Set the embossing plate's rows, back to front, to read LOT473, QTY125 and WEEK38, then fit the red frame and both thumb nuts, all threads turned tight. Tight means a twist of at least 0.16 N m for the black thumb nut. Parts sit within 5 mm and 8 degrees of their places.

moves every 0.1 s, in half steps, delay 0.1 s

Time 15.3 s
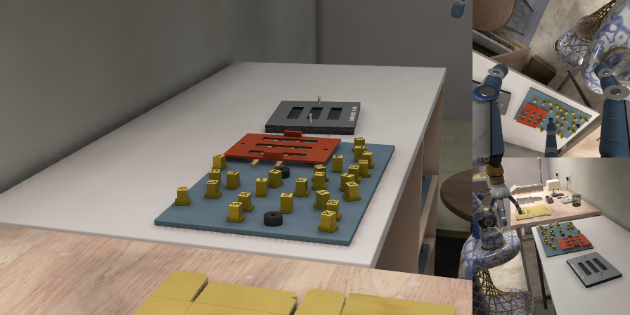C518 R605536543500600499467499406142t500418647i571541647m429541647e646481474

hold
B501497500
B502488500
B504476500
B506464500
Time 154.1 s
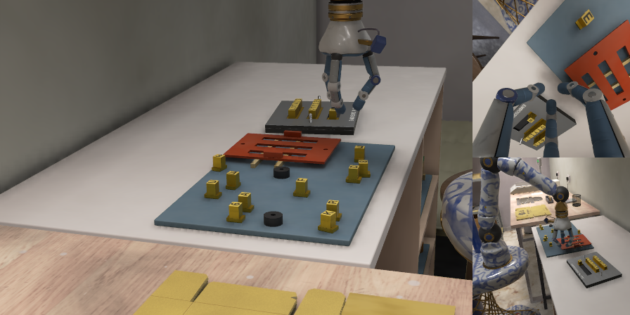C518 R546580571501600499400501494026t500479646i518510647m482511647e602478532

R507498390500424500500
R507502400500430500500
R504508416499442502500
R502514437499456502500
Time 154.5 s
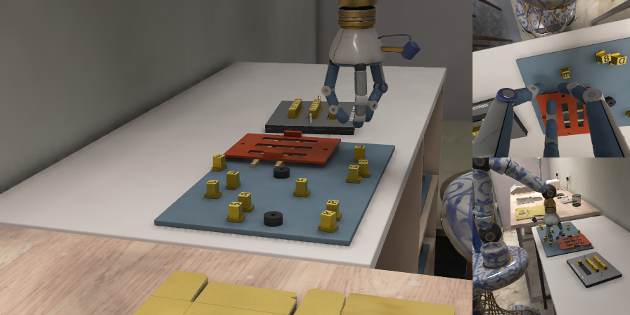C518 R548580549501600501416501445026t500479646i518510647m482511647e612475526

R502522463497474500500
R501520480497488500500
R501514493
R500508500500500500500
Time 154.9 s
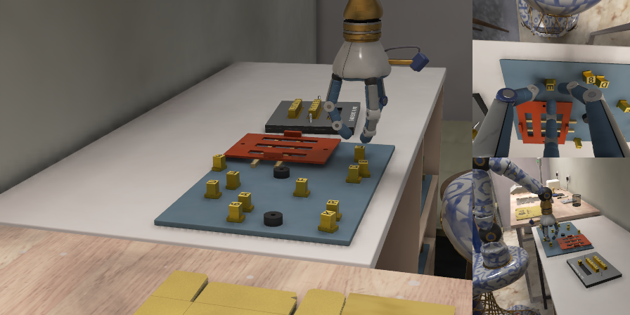C518 R548584542500600500427500432026t500479646i518510647m482511647e613475525

hold
R500500500
hold
hold
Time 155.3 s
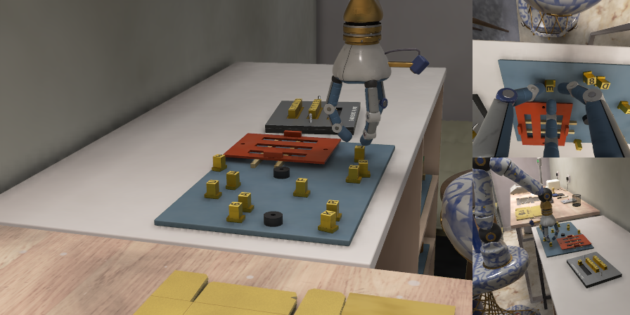C518 R548585542500600500427500432026t500479646i518510647m482511647e612475525

hold
R497518503500498500500t500504500i496497500m505497500
R498534506
R498534506500498500500t500504500i496497500m505497500
R500524503t500501500i499500499m502499499
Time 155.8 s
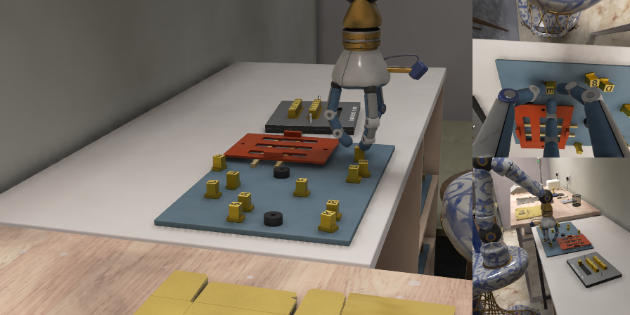C518 R548588542500600500427500431020t500482646i516509647m485509647e609476525

R500512500t500504498i495497497m505497497
Rt500507497i491495495m509495495
Rt500508497i489494495m510494495
Rt500507497
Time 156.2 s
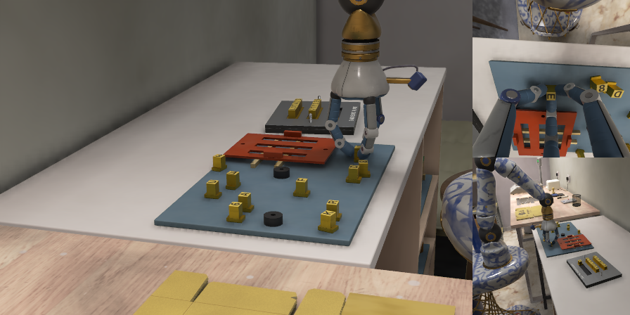C518 R547592543500600500428500431013t500484646i513508645m489507645e607476526

Rt500505498i492495497m506496497
Rt500504498i495496497m505497497
hold
hold
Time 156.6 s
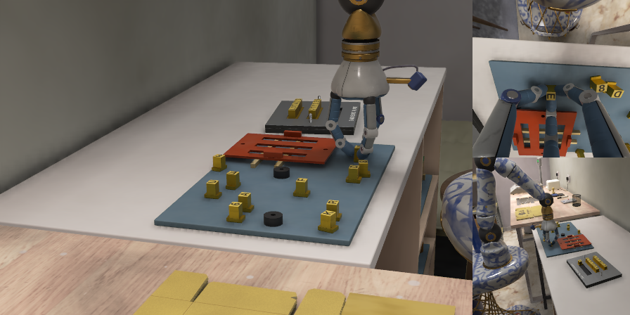C518 R547592543500600500428500431012t500485646i512507646m489506645e607476526

R500492500i494496497
R500480500
R499458504500502500500
R498442512500506500500
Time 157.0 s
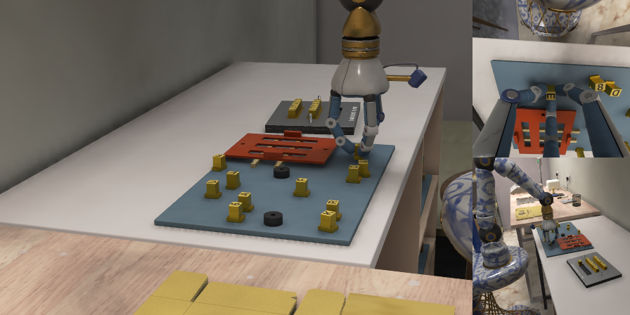C518 R547590543500600500428500431012t500484646i513507646m489506645e608476526

R499446530500520500500
R500460551500534500500t500506497i493495496m506497497
R497480580500552500500i492494496m507496497
R498492601500566500500t500507497i491494495m508496496
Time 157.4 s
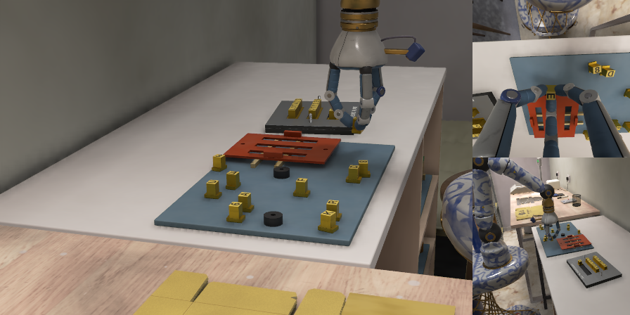C518 R547580549500600500419500441012t500485646i513507646m489506645e613475525

R495500614500574500500
R496500618500576500500i491494495
R497502621501580498500
R497502621501580498500
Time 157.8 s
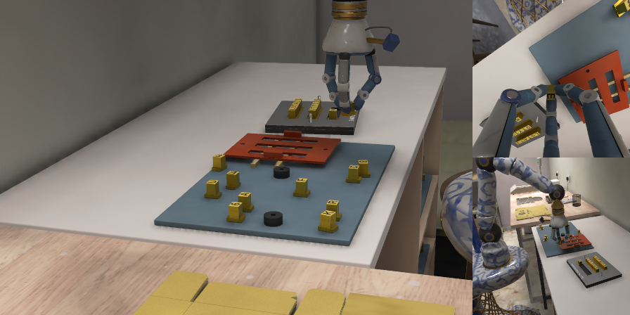C518 R547579571500600499401500488012t500485646i512507646m490506645e605477531

R495502620503578500500
R496502616503574500500
R498504601502566501500
R497508583502556501500
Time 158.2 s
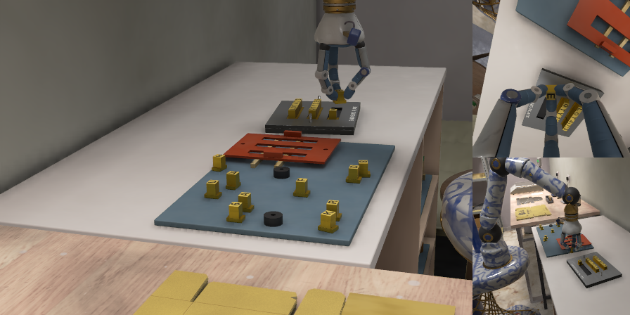C518 R546579596501600499409501542012t500485646i512507646m490506645e593482540

R499516556502538501500
R498520532503520500500e474516513
R497518513502508501500t500504498i495495497m504497497
R497510503
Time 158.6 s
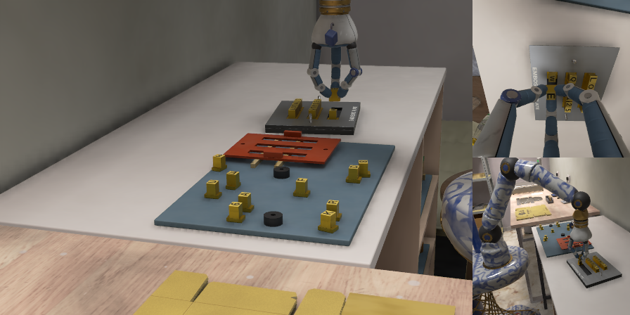C518 R546582608500600499426501567012t500485646i512507646m490506645e586486547

R503504500m504497498
R501500498
hold
hold
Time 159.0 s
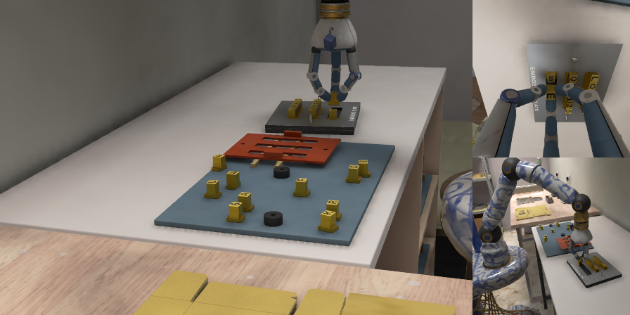C518 R546584609500600500426500568012t500484646i513507646m489506645e586487547

hold
R500508503494500501500
R499518507490500502500
R501524506
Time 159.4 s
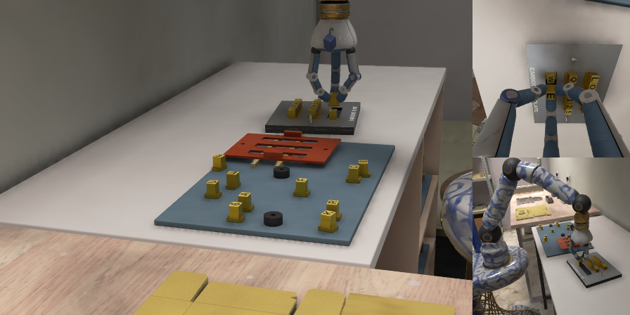C518 R546584609499600497426501568012t500484646i513507646m489506645e585487548

R500524500497500500500
R501520496
R500518497
R501514498
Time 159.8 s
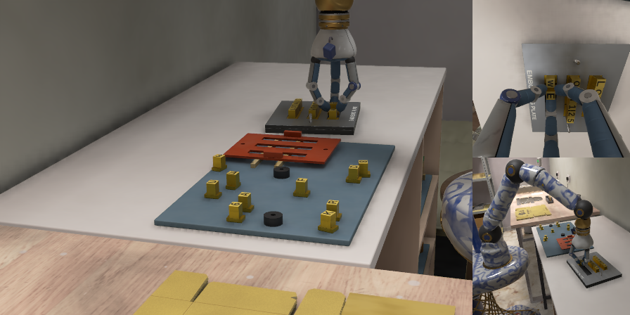C518 R546589609499600495426503568012t500484646i513507646m489506645e583489550

R500512500
hold
R498502499
hold
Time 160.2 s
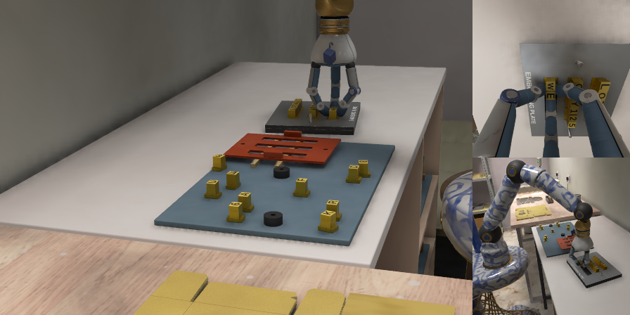C518 R546591609499600495426503568012t500484646i513507646m489506645e583490551

hold
Ri496496498m504498498
Rt500502499i498498499m502499499
Rt500499500i501500500m499500500
Ri501501500m499501500
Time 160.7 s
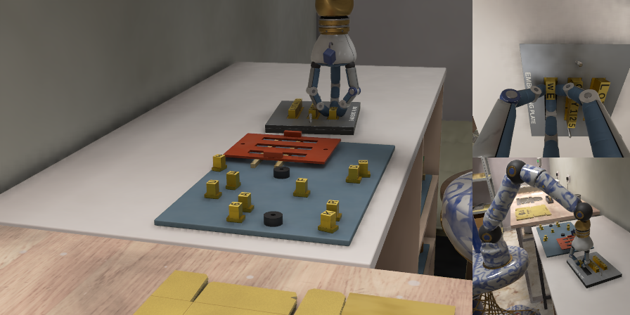C518 R545591609499600495426503568013t500484646i513507646m489506645e583490551

Rt500498500i502501500m498501500
Rt500498500i502501500m498501500
Rt500497500i502501500m498501500
Ri503501500m498501500
Rt500500499
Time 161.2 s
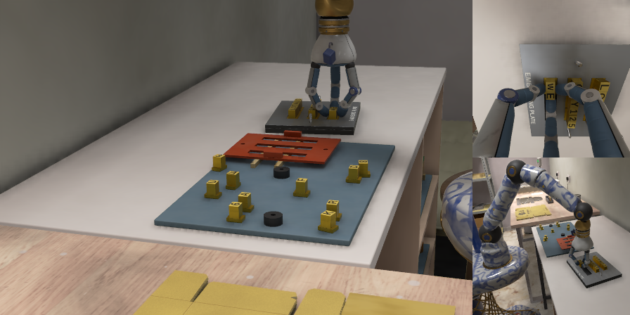C518 R545591609499600495426503568018t500480646i515508646m487507645e583490551

R500494500t500501500i503502500
R500484500
R498466496500498500500m498502500
R493448489500496500500t500499501i500501501m497502501
